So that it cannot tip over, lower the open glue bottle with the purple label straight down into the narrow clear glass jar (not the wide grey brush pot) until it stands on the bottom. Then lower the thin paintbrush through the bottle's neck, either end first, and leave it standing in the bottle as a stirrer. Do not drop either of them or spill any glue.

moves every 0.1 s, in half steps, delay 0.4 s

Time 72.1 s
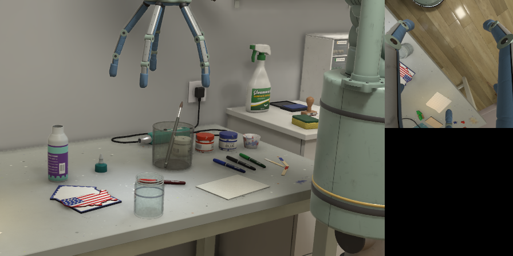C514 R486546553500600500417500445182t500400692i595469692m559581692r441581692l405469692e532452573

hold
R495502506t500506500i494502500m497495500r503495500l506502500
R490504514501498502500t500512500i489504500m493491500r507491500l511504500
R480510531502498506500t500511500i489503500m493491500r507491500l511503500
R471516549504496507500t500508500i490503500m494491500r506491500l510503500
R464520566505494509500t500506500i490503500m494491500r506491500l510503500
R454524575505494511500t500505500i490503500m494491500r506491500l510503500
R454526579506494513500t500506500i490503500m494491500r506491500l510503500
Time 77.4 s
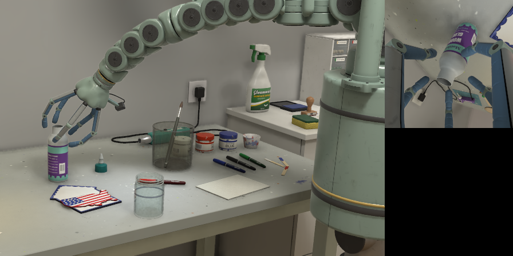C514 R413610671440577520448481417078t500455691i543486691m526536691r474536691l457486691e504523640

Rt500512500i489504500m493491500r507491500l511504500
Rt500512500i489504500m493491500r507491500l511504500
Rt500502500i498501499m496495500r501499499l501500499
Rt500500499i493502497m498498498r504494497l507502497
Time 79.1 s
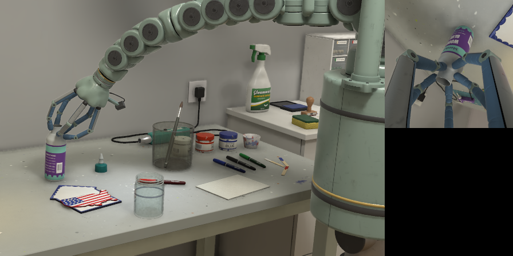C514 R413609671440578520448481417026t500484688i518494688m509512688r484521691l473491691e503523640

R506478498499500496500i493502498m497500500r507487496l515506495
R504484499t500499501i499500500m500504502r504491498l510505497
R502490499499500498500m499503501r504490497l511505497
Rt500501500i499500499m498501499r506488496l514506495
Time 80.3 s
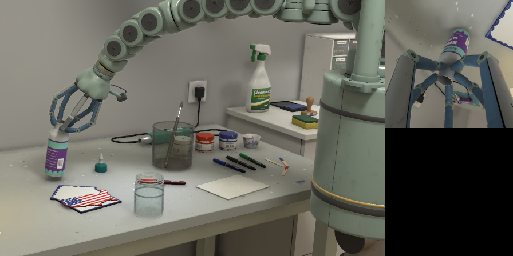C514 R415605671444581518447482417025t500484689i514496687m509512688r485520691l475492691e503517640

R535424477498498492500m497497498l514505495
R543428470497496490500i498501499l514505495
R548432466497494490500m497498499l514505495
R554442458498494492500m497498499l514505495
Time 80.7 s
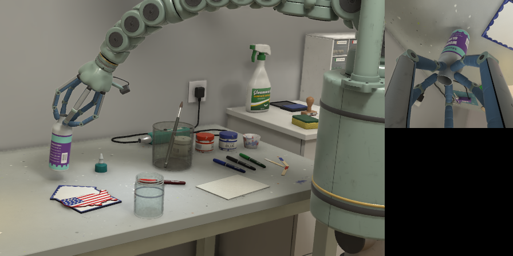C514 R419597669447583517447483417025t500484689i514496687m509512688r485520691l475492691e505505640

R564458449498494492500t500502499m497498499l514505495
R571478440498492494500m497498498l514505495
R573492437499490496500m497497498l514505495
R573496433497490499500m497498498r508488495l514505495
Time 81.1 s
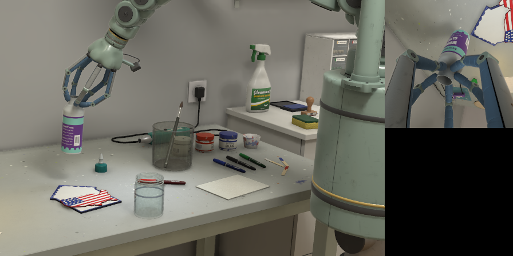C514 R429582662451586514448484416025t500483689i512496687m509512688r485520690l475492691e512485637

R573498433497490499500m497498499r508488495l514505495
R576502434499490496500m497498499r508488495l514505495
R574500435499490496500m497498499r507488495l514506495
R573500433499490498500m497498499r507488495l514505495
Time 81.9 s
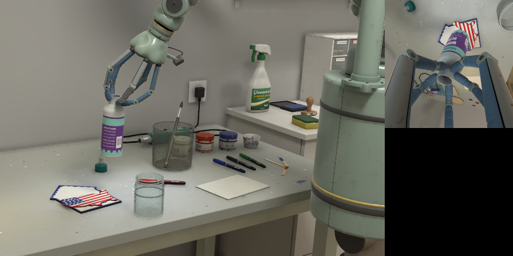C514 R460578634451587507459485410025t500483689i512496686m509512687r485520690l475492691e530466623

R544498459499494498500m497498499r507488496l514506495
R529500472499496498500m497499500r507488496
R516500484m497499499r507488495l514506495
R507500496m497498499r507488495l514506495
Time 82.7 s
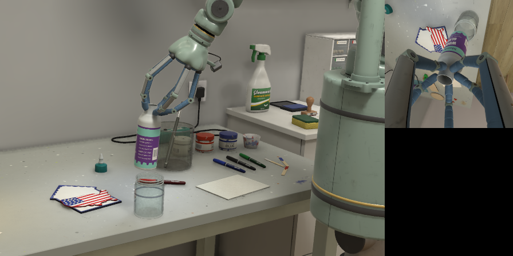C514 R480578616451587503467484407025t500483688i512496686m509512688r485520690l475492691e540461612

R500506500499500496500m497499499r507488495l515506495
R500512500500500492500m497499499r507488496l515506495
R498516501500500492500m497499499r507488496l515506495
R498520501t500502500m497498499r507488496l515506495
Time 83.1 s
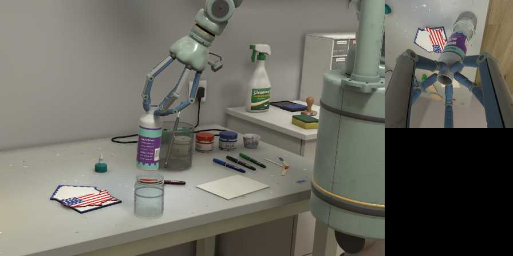C514 R481578615452588502468485407025t500483688i512496686m509512688r485520690l475492691e540461613

R500522500m497498499r507487495l515506495
R502520499m497499499r507487495l515506495
R500520500m497499499r507487495l515506495
R500526500m497499499r507487496
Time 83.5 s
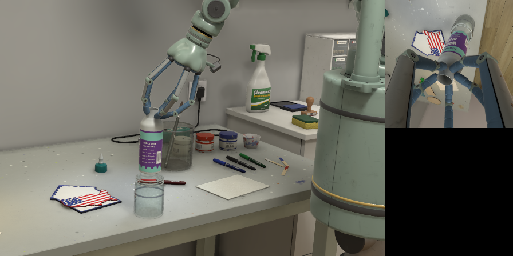C514 R481581616456590502467486407025t500483689i512496686m509512688r485520690l475492691e537463613

R500538500m497499499r507487496
R500548500m497499499r507487496
R500556500m497499499r507487495
R500554500m497499499r507487495
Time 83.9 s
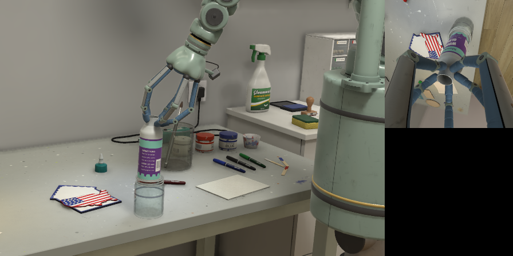C514 R481586616456590502467486407025t500483689i512496686m509512688r485520690l475492691e534467613

R502550499m497499499r507487495
R503542501m497499499r507487495
R498528501m497499499r507487495
R500520500m497499499r507487495
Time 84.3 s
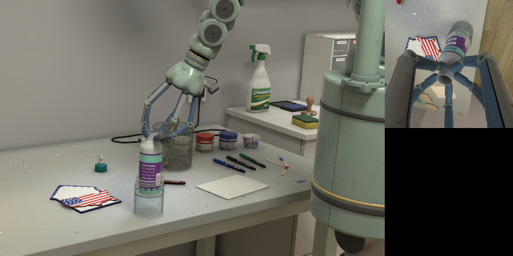C514 R481597615456590502467486407025t500483689i512496686m509512688r485520690l475492691e529477613

R502516499m497499499r507487495
R502512499m497499499r507487495
R502506499m497499499r507487495
Rm497499500r507487496
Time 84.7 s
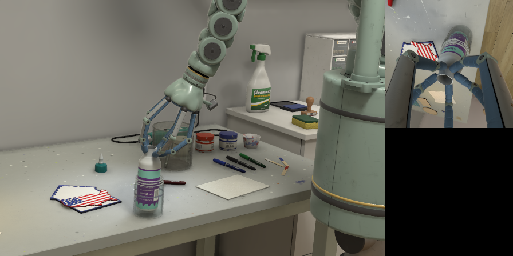C514 R480605616456590502467486407025t500483689i512496686m509512688r486520690l475492691e526483613

Rm497499500r507487496
Rm497499499r507487495
Rm498499499r505490496l511504496
Rt500501500m499500500r502497499l504501499
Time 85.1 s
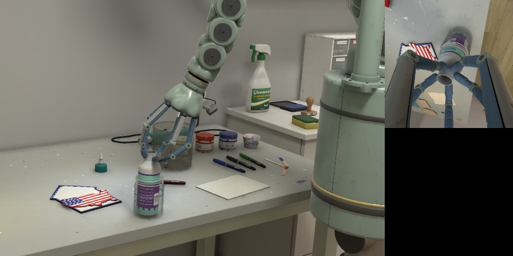C514 R481607615456590502467486407025t500483689i512496686m509512688r485520690l475492691e525485613

R500502500t500499500i501500500m500501500r500501500l499500500
Rt500498500i502499500m501501500l499500500
Rt500497500m501502500r499501500l499500500
Rt500497500i503499500m502503500r499501500l499500500
Rt500492501i507498502m505507501r497504500l495499500
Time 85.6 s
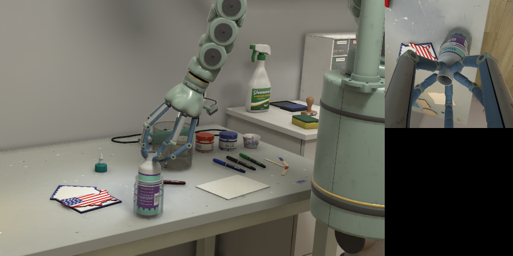C514 R481607615456590502467486407026t500483689i512496686m509512688r485521691l474492691e525485613

Rt500489501i513496503m507510502r495507500l492497500
Rt500490501i513496503m507509502
Rt500494501i510497503m505506502r499502500l498499500
R500498500t500497501i506498502r501498500l502501500
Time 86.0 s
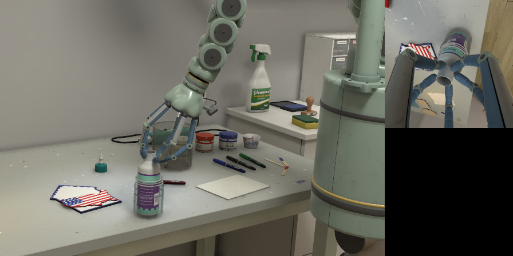C514 R481607615456590502467486407033t500480689i515495686m511515688r483523691l472491691e525485613

R500488500m501502501l504501500
R501476504499502498500
R503458518496508499500
R506444538491514499500
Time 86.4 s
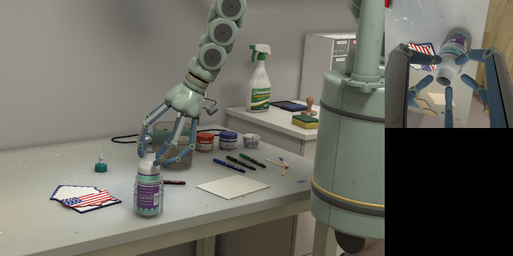C514 R481607615456590502467486407054t500468691i529491690m518525691r479529691l465489691e525485613

R510446564487520500500
R512458586485524500500
R517476602485524498500
R515486608487522500500
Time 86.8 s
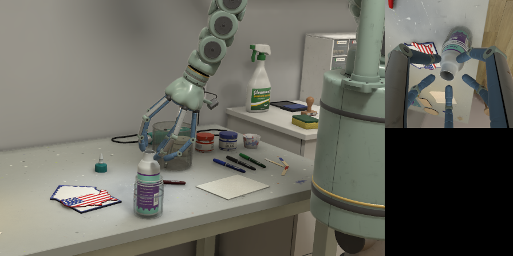C514 R482601618457590502463484408054t500467691i531490691m519526691r480527691l468490691e529477618

R518492610487522500500
R519494607487522498500
R519494609487522500500
R518494610489522499500
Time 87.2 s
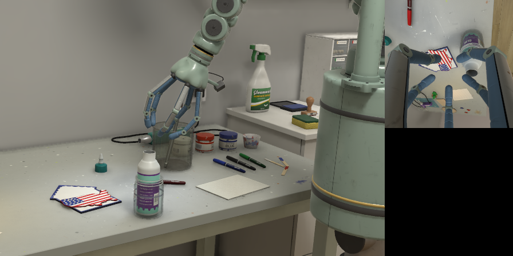C514 R484593637456590499449474418054t500467691i531490691m519526691r480527691l469490691e539473642

R519494607489522497500
R517492608489522499500
R519494607487522500500
R518494610489520499500
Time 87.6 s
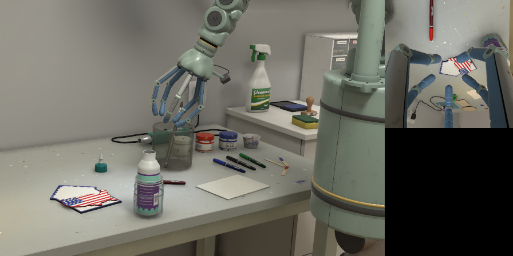C514 R489591660456590497436467430054t500467691i531490691m519526691r480527691l469490691e551475664

R518494610489522499500
R519492607489522497500
R518494605489522497500e488516529
R514496605489522499500e478518536
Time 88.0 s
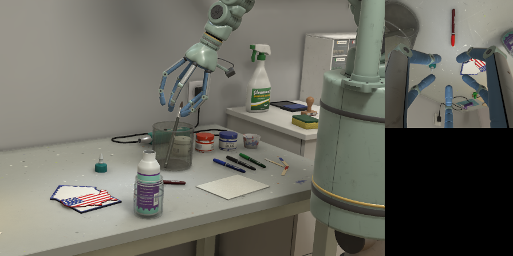C514 R493590684456590495426461445054t500467691i531490691m519526691r480527691l469490691e561481677

R514494607489520499500e477524541
R517492608489520499500e481532548
R515494602489520499500e487538552
R513500594490522501500e498544553
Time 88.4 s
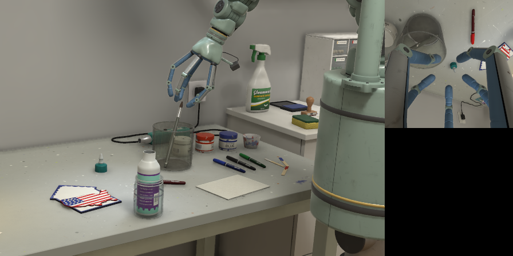C514 R498588707456589493418457462054t500467691i531490691m519526691r480527691l469490691e561486685

R507508577490522501500e500554546
R505516561490520501500
R500518540492516500500
R499514523494510502500
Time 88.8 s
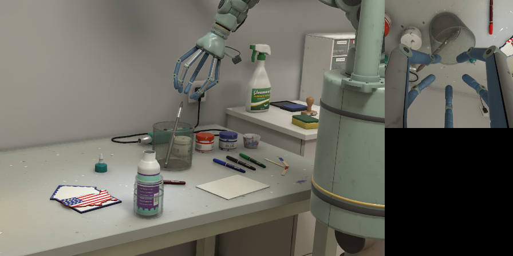C514 R501587729455589492414455478054t500467691i531490691m519526691r480527691l469490691e558494696

R500508513498506501500
hold
hold
R496508501t500501500i499500500m499499500
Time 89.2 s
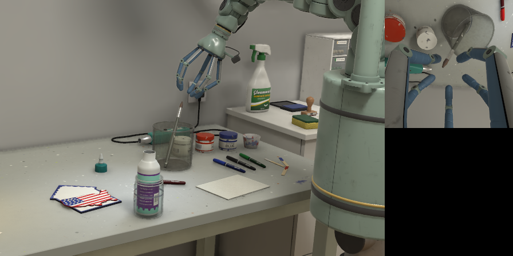C514 R502590740455589491412454493054t500467691i531490691m519526691r480527691l469490691e557507702

R490520503t500507500i494502500m496494500r504495500l506502500
R485534498t500510500i491503500m497496500r506491500l510503500
R481542493t500504500i496501500m497496500l504501500
R483542486t500503500i496501500m497496500r502497500l504501500
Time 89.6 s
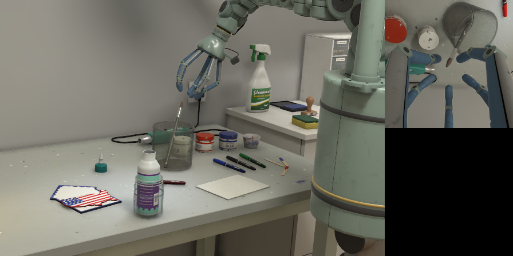C514 R502591742454588491412454494054t500467691i531490691m519526691r480527691l469490691e557508702

R488538483t500502499i497501499m498497499r501499499l503501499
R491534478t500507498i491503497m495493497r504494497l509503497
R491528478t500499500i501500500m500500501r499501500l499500500
R492522480t500502500i497501500m498497500r502497500l503501500
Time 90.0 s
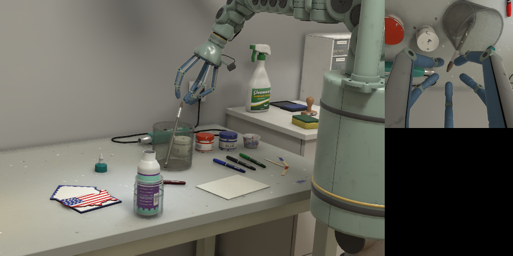C514 R498598741454589491411454494038t500475691i524492691m515521691r486519691l475492691e555514702

R496514487t500498501i503499502m502502501r498502502l497499502
R500508494t500502500i497501500m498497499r501498500l503501500
Rt500498501i502499501m501502501r499502501l498499501
Rt500499501
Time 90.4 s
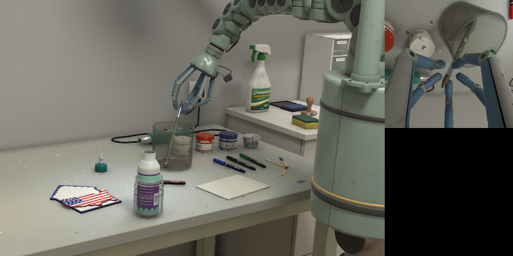C514 R496605736454588491412454494031t500478690i520494690m513517691r487517690l480493690e553514700

hold
Rt500502500i498501500m499498500r501499500l502501500
Rt500505500i496501500m497496500r502497500l504501500
Rt500505500i496501500l504501500
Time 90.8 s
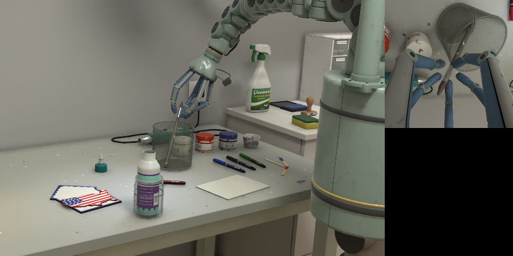C514 R496607735454588491412454494032t500477692i521493691m513518691r487518691l479493691e553514700

Rt500505500i496501500m497496500r502497500l504501500
Rt500505500i496501500m497496500r502497500l504501500
Rt500505500i496501500m497496500r502497500l504501500
Rt500505500i496501500m497496500r502497500l504501500
Rt500505500i496501500m497496500r502497500l504501500
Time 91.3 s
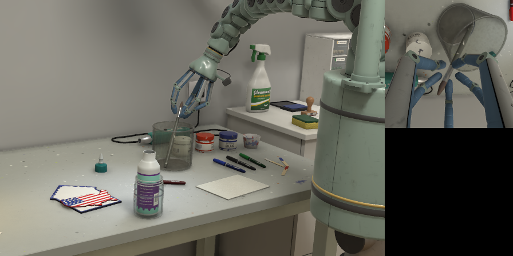C514 R496607735454588491412454494024t500483692i517494691m510514691r489515691l482494691e553514700

Rt500505500i496501500m497496500r502497500l504501500
Rt500505500i496501500m500499500r502497500l504501500
Rt500500499i501500500r503496500l501500500
Rt500505498i495502498m495493497r503496498l506502498
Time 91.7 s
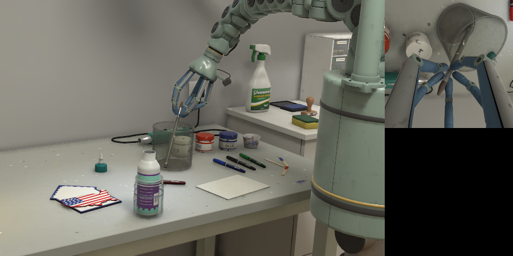C514 R496607735454588491412454494012t500489692i512496691m507509692r491512691l487496691e553514700

Rt500509496i489504495m491487494r506491495l511504495
Rt500511496i486505494m490486493r507490495l513504494
Rt500509496i490503495m492489494r505493496l510503495
R502490499i491503496
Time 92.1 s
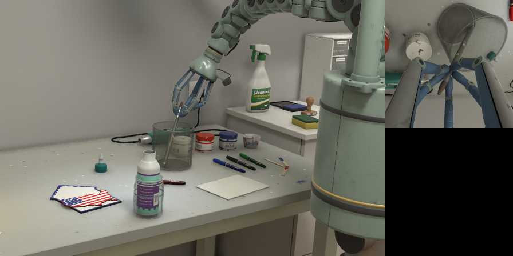C514 R496607735454588491412454494010t500491692i512496692m507509692r493510692l489496692e553514700

R504476499502500499500
R506452498505500496500
R508430498507500496500
R507416487510500493500
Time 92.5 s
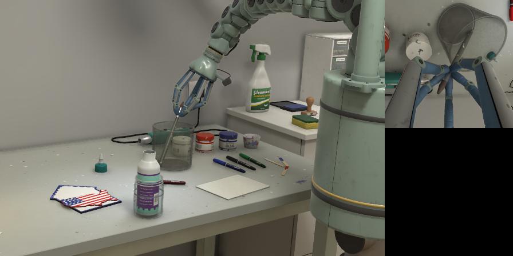C514 R496607735454588491412454494007t500492691i509497690m506508692r494509691l490497691e553513700

R505408482513500489500
R502404474515500487500t500510496i490503496m492488494r506493496l510503496
R502402472515500487500t500511495i489504495m491486493r507491496l511503495
R497404470517498486500t500512495i487504495m490485492r508490495l513504495
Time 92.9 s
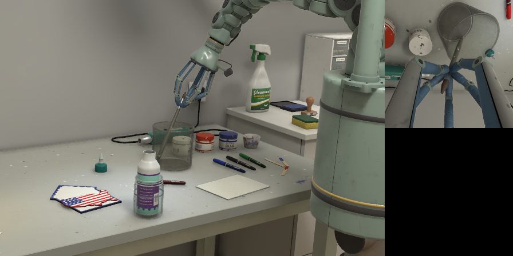C514 R498595734456590495411456493006t500492691i509497690m506508692r494508690l491497690e554497696

R494410460516498484500m490485492r508490495
R481424441513500488500m490485492r508491495
R470438424512500490500t500511495i489504495m491486493r507492496l511503495
R463464409508500491500t500509496i491503496m492487494r506493497l510502496
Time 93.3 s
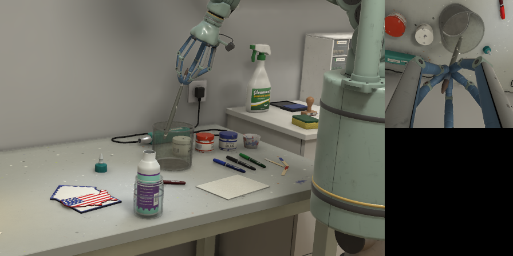C514 R499575730464593506407465488006t500492691i509497690m506508692r494508690l491497690e555474686

R457478404506500494500m492488494r505494497l509502496
R454488401505500494500i492503497m493488494r505495497l508502497
R454486399505500496500m493488494r505494497l508502497
R461490395505498494500m493488494r505494497l508502497
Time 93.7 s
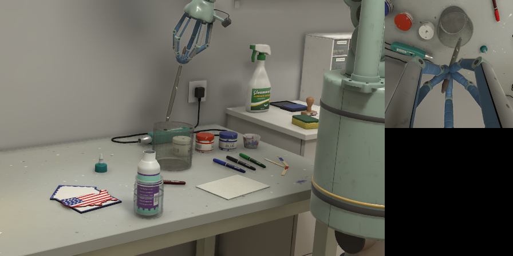C514 R494559716472594517405474484006t500492691i509497691m506508692r494508690l491497691e549459669

R465490396505498494500
R469488394503500497500m493488494r505495497
R475488395503500497500m493488494r505495497
R481490393505500494500m493488494r505495497
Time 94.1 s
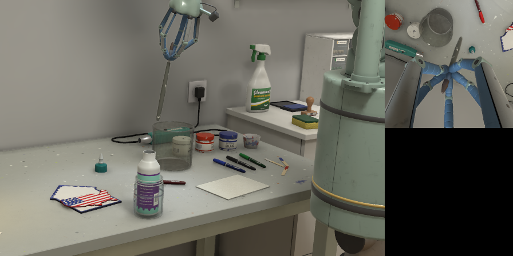C514 R485557695475594522404479484006t500492691i509497691m506508692r494508690l491497691e540455650

R487492391505500494500m493488494r505495497
R491490392505500496500m493488494r505495497
R498488392503500497500i491503496m492487494r506494497l509502496
R499488389503498495500t500510496m492486494r506493497l510502496
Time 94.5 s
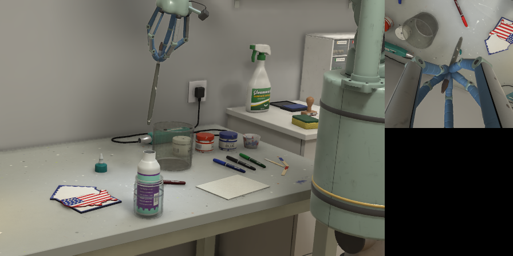C514 R479554673478594526403482483006t500492691i509497691m506508692r494509690l491497691e535452629

R501490391503500495500t500511495i489504495m491485493r507492496l512503495
R504492398505500494500t500512494i488504494m490484491r508491495l513503494
R502492407t500512495m490484492r508491495l513503495
R501494422501500496500i488504495m491484492r508491495l513503495
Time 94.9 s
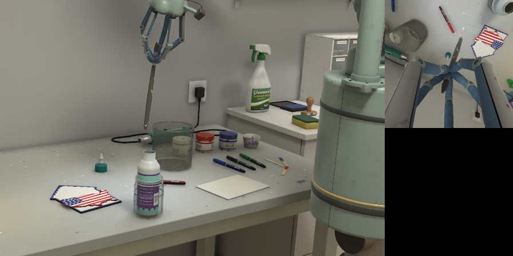C514 R478552649481594530403486482006t500492691i509497691m506508692r494509690l491497691e536452608

R500494439501500497500m491484492r508491495l513503495
R498496459501500497500m491484492r508491495l513503494
R500500475t500510496i490503496m492486493r506493497l510502496
R501502489t500509497i492503497m494488495r505496498l508501497
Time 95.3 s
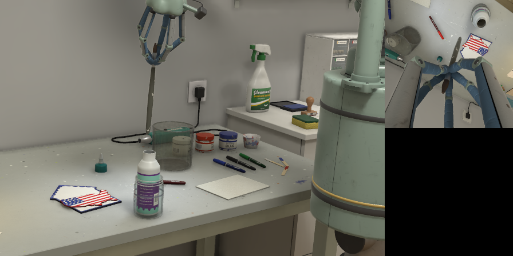C514 R479550628483593533402489481006t500492691i508497690m505507692r494508690l491497691e537453592

Rm494488494r505496498l508501497
Rt500509496m493487494r505495497l508501497
Rm493487494r505495498l508501497
Rm493487494r505495498l508501497
